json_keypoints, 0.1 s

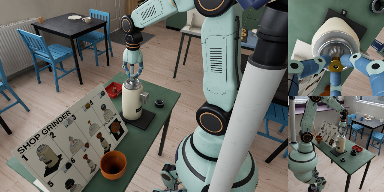R 382 -108 274, -1 -1 -100, -100 8 1, 18, tips 0 -17 146, 14 8 146, -15 8 146. Base. Camera 35 508 742, 32 -70 -64, -89 -46 6
{"arm": {"points": [382.8, -106.9, 393.7, 400.5, -109.1, 273.6, 363.0, -106.0, 273.9], "thumb": [0.0, -16.7, 146.2], "index": [14.1, 8.3, 146.1], "middle": [-15.2, 8.3, 145.7]}, "base": [0.0, 0.0, 0.000]}

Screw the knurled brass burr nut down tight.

{"arm": {"points": [382.8, -106.7, 393.9, 401.3, -107.4, 273.8, 362.5, -107.5, 274.1], "thumb": [0.0, -18.7, 146.2], "index": [16.1, 8.8, 146.1], "middle": [-16.3, 9.8, 145.7]}}
